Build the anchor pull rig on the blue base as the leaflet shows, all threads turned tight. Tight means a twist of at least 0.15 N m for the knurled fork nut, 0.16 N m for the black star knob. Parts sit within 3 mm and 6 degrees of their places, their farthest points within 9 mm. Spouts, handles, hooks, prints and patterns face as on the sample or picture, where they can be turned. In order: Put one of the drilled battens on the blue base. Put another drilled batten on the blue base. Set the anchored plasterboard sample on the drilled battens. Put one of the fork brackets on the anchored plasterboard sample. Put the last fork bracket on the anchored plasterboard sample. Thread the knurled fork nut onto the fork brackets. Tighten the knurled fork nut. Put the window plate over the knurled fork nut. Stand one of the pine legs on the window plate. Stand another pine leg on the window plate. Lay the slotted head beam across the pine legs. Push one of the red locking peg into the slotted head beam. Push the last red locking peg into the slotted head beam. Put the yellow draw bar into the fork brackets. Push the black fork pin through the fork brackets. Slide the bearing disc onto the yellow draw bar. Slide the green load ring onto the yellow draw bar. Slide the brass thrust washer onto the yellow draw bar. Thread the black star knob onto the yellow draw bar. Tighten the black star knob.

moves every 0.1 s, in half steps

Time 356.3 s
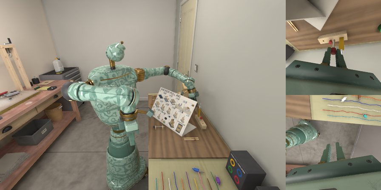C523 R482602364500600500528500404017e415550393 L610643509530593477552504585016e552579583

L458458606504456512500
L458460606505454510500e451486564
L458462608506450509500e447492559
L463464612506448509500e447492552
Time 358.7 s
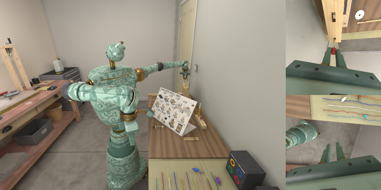C523 R482602364500600499528500404017e415550393 L620621634520589540409501542016e538573600

hold
hold
L500502500
L500504500502500501500
L500506500
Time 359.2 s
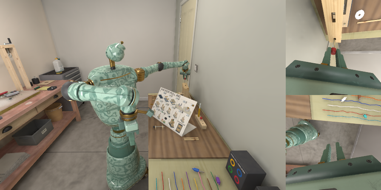C523 R481602364500600499528500404017e415550393 L620621634519589540409501542016e538574599

L498506499
L498506499
L500506500
L500506500
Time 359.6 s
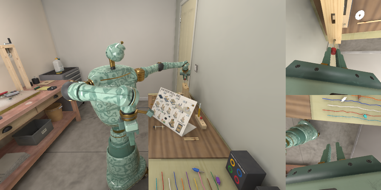C523 R481602364500600499528500404017e415550393 L620623634519589541409500542016e538574599

L500506500
hold
hold
hold
L500510500
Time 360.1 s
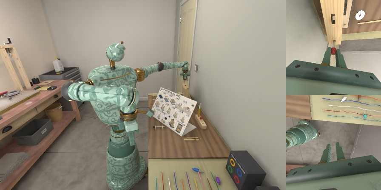C523 R482602364500600499528500404017e415550393 L620624634519589541409500542016e538574599

L500522500
L500524500
L500522500
L498516499
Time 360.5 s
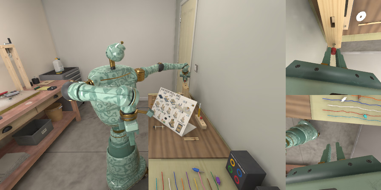C523 R482602364500600499528500404017e415550393 L620628634519589541409500542016e539575599

L498512499
hold
hold
L499500502
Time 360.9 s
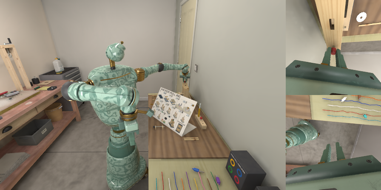C523 R482602364500600499528500404017e415550393 L620631634519589541409500542016e538575599

hold
hold
L500502500
L500508500
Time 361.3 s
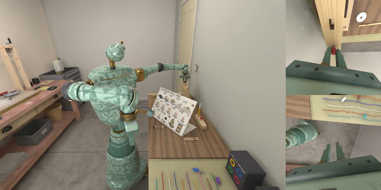C523 R481602364500600499528500404017e415550393 L620631634519589541409500542016e539575599

L500510500
L500508500
L499508502
L499508502
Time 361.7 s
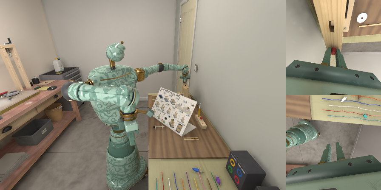C523 R481602364500600499528500404017e415550393 L620634634519589541409500542016e539576599

hold
hold
hold
L499504502498498499520
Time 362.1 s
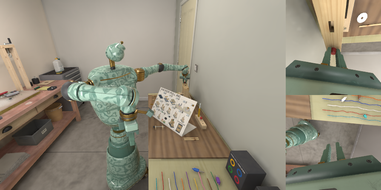C523 R481602363500600499528500404017e415550393 L620634634519589541409500542016e539576599

hold
L499502502500500500500
L500500500
hold
hold
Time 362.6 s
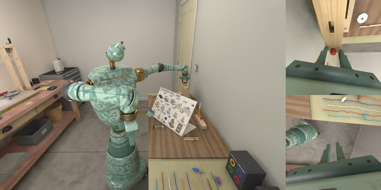C523 R481602364500600499528500404017e415550393 L620634634519589541409501542036e539576599

L499488502
L499468502
L498458480497496501500
L500462443494490499500
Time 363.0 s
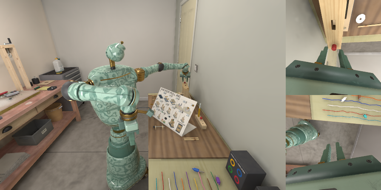C523 R481602364500600499528499404017e415550393 L620628631518590539408501540036e538574599

L500474410488484497500e499502502
L500490387486480496500
L500500375485478498500
L500502372485476498500
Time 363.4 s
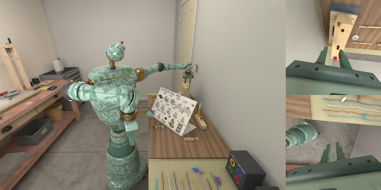C523 R481602364500600499528500404017e415550393 L620625606516593532403508525036e539574598

L500500372485476498500
L498502371484476499500
L498502371484476499500
L500502372484476499500
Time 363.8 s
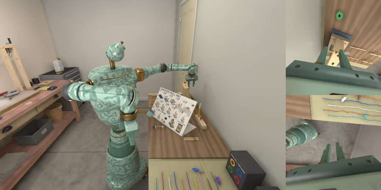C523 R482602364500600499528500404017e415550393 L620625577512596524401511506036e545575592

L500502372484476499500
L500500372486476500500
L500500372486476500500
L499500374486476500500
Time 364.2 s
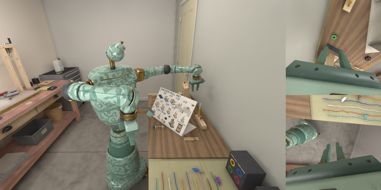C523 R482602364500600499528500404017e415550393 L620626549508599515402510485036e553577580

L499498374486476503500
L499498374486476503500
L499502374487476501500
L499510377487476501500
